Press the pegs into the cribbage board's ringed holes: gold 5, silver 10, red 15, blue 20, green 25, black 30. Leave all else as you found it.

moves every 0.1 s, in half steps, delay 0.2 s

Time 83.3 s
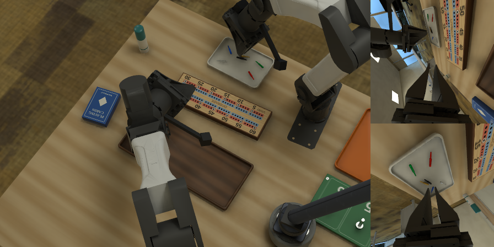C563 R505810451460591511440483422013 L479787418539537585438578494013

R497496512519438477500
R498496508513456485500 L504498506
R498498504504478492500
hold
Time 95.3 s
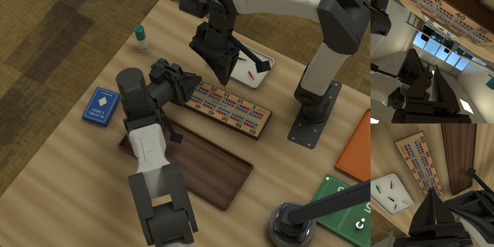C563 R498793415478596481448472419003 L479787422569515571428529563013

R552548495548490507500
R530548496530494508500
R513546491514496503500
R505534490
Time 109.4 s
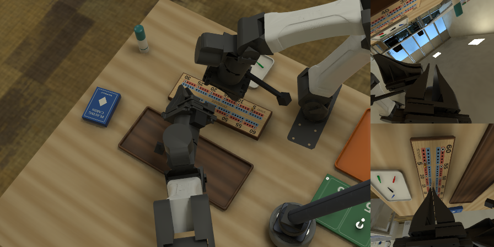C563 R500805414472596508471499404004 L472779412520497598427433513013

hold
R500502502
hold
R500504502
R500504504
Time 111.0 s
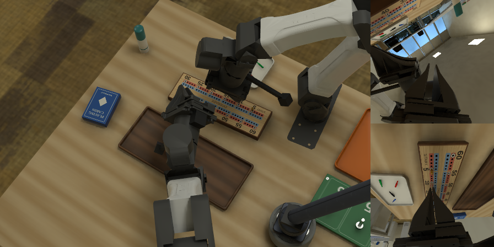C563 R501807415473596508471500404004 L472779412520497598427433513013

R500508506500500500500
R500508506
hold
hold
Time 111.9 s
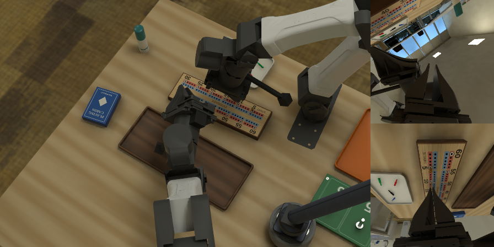C563 R501807415472596508471500404004 L472779412520497598427433513013

hold
hold
hold
R500510500
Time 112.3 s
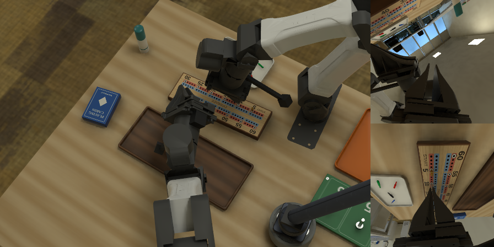C563 R501809416472596508471500404004 L472779412520497598427433513013

R500518500
R500520502
R500520500
R500516500
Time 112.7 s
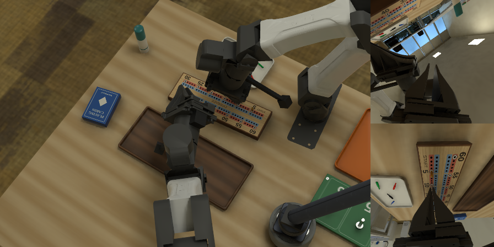C563 R501811416472596508471500404004 L472779412520497598427433513013

hold
hold
R500514500500500498510
hold
hold
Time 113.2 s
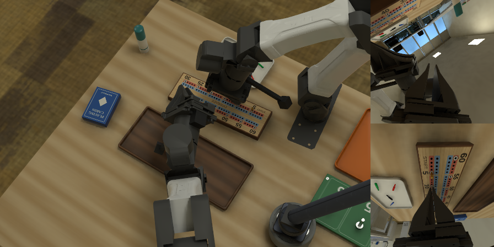C563 R501812415473596508472500404013 L472779412520497598427433513013

R500508502500500502500
R500498502 L502500496497500490500
R500478502500500502500 L509508490491502472500
R499460512500510502500 L519516485485506449500
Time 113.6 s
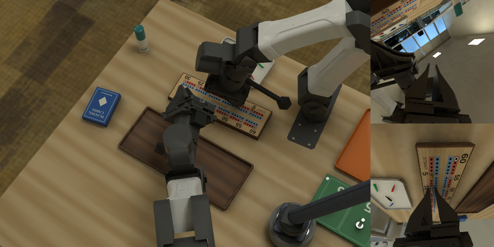C563 R501812416473596508471499404014 L472779412520497598425435513013

R498446532500526502500 L529522480476506429500
R505454556500548500500 L537522474470506414500
R518476577500568500500 L542518470467506408500
R530504584500576498500 L542514468467504408500
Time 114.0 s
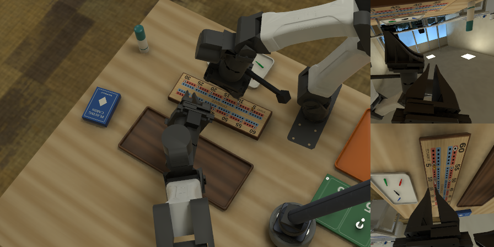C563 R501804422474596512455499410014 L477783408523502597406477523013

R536528580498574498500 L540506468465502410500
R535538566498562498500 L540500470465500410500
R530534546498548498500 L536492470465500410500
R521522527500530498500 L530490472466500418500
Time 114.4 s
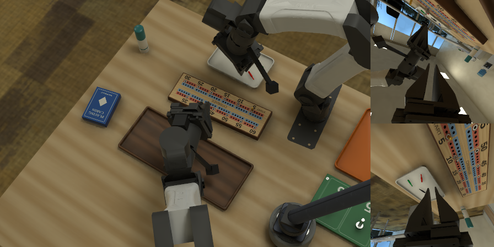C563 R507807437484596522418500442014 L485784403529508595412543523013

R511510513500514500500 L521490477471498434500
L515492485480498459500
L507496490491500480500
hold
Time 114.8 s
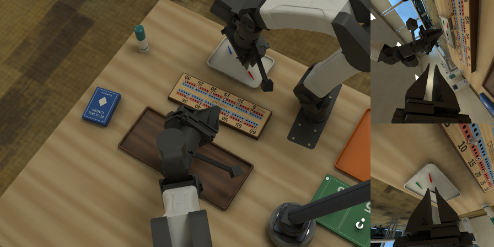C563 R510810441487596524412500453014 L490783398533513594441580510013

hold
hold
R500516498
R500530494
R502536494500500498500
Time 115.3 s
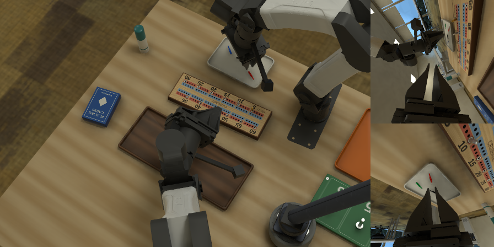C563 R510810441487596524412500453014 L490783398533513593443582509013

R500530498
R500520500
hold
hold
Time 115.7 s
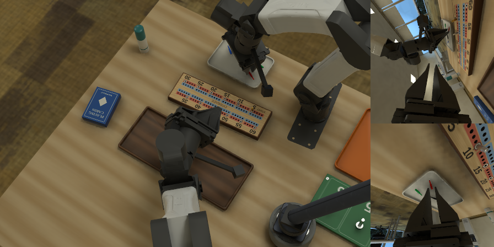C563 R510816440487596524412500453014 L490783398533513593443582509013

R502506498500500500487
hold
hold
hold
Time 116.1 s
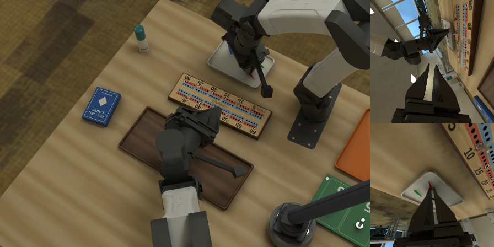C563 R510816440487596524412500453004 L490783398533513593443582509013

R502502498
R500484500500500500500
R494462498502498504500
R467442482507488522500
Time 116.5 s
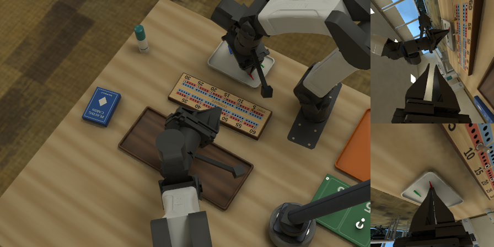C563 R510815440487596524412500453004 L490783398533513593443582509013

R442436465510480539500
R427432444509474551500
R427432432505472554500
R438432423501470556500
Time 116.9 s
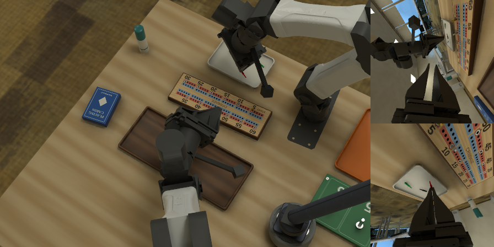C563 R500803434463589526420484443004 L490783398533513593443582509013

R450430415499468556500
R465432412495468552500
R475436413494470546500
R480452425494478530500
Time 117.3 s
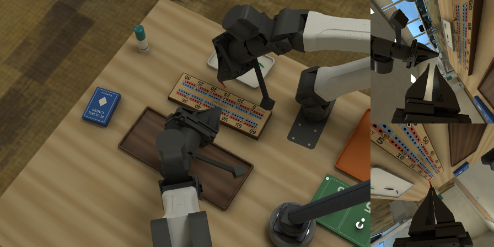C563 R489789418428567514446457428004 L490783398533513593443582509013

R483470439495488514500
R488484453498498506500
R490486461500500504500
R491490476
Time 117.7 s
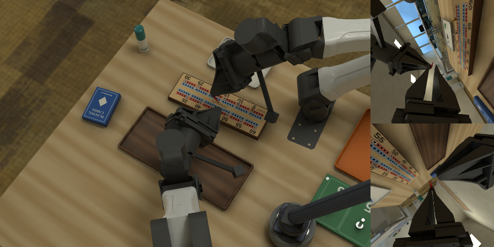C563 R486782405418558505459448425004 L490783398533513593443582509013

hold
L500498500500500500500
hold
hold
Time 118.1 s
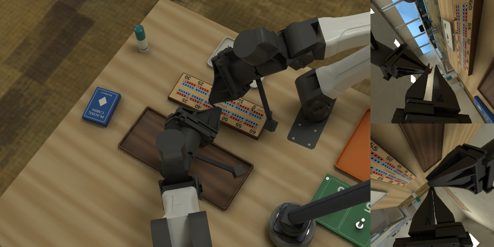C563 R485782402418557505459448425004 L491783398533513593443582509013

L498498500500500500487
hold
hold
L500498500
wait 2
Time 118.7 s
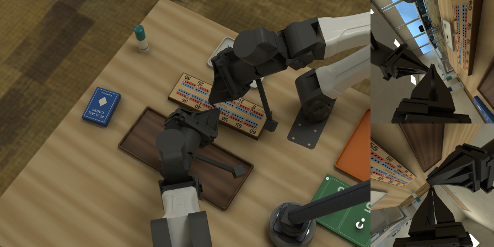C563 R485782402418557505460448425004 L491783398533513593443582509001

R498496500500500502513
hold
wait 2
R498500500498496496500 L498500500504502506500
R498502500493490486500 L496502502509510515500
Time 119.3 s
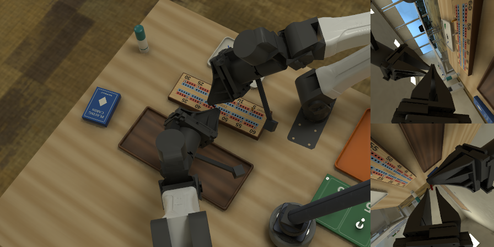C563 R485781402418557505460448425017 L491783398533513593443582509001

R498500500487482477500 L494504502517516525500
R498500500484478471500 L492506502520522533500
R500502500480474467500 L492506500522524537500
R500504500478472463500 L490506501524526539500
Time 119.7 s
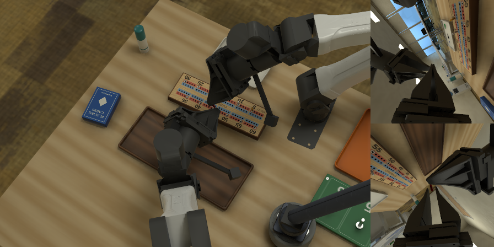C563 R485782402425566494460448424017 L490783398539510591435573520001

R502502500476472463500 L490506501524528539500
R502500498478474463500 L490506501524528539500
R502502498480476467500 L490504501522524535500
R500502500482480471500 L492504502518520531500
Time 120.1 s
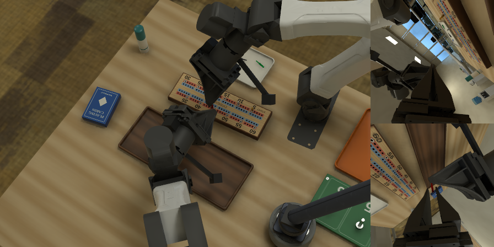C563 R485783401447579470462446425017 L488784398553508584424549543001

R500500502487486479500 L494504504513514521500
L496502502505508510500
hold
hold
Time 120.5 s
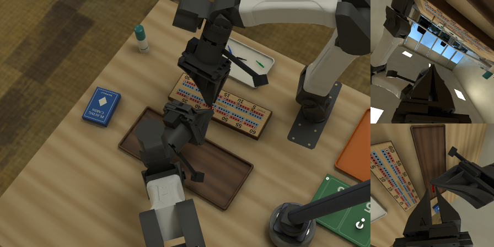C563 R485783401466583456461445426017 L487785398561509578423529557001

R498500500
R498500500500500500484
hold
hold
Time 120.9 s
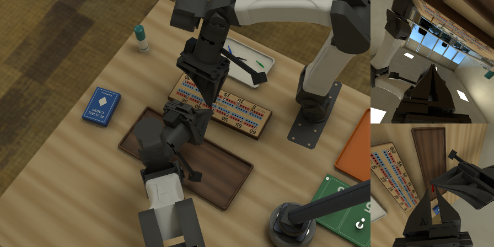C563 R486783401466583456461445426015 L487785398562510578423529557001

hold
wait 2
L498500502500500500512
hold
hold
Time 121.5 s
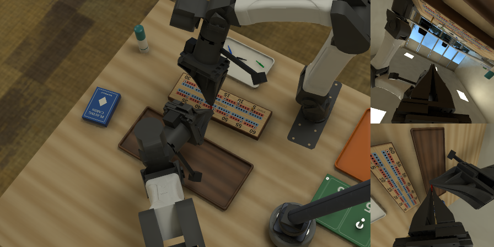C563 R485783401466583456462445426004 L487785398562510578423529557003

hold
R505500512
R515496527504498500500
R522514537518492501500
R526546541542478502500
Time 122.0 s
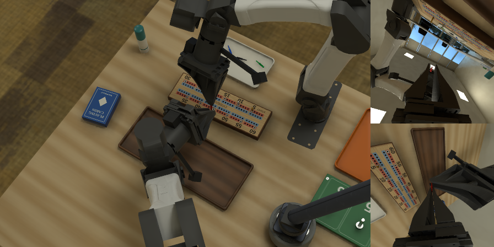C563 R486783402466583456461445426004 L487785398562510578423529557013

R528570544560470503500
R524574547568466504500
R516568547564470505500
R508560544550476507500
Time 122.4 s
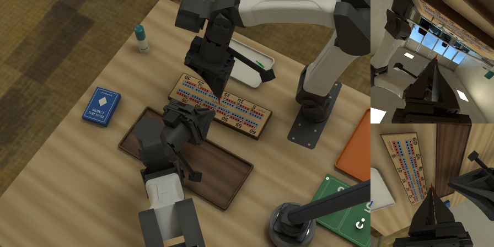C563 R491792411470593478475470408004 L487785398562510578423529557013

R504552534532484504500
R503544522
R501532512
R502518504
